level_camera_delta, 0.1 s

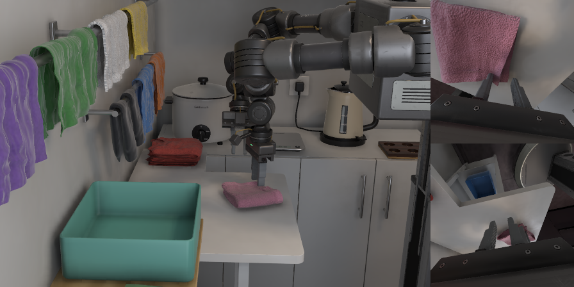R 83 567 1742, -1 90 -43, 100 0 -2, 25. L 135 611 1609, -1 100 2, -29 -2 96, 39. Base. Camera 645, 0 30 95, 100 -1 0

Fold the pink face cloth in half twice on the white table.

R500499500 L500483496505499501511 B500500500
